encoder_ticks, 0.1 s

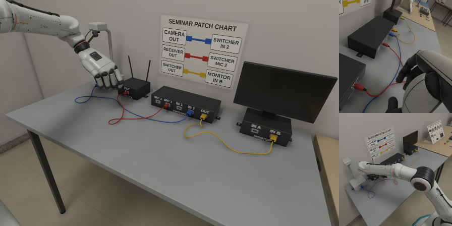R joints -26 29 73 -69 101 93, 700 151 95, 23 3 -97, 5 -100 -2, 22, tips 23 36 155, 24 97 156, 9 62 105, -14 57 94, -30 56 85. Torso joints 271. Base. Camera 155 -515 467, 73 45 -51, 56 -83 6
1748,2382,2882,1264,3193,3110,22,23,36,155,24,97,156,9,62,105,-14,57,94,-30,56,85,271,0,0,2048

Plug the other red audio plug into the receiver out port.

1740,2346,2928,1262,3203,3114,23,23,36,155,24,97,156,8,62,105,-14,57,93,-30,56,85,271,0,0,2048
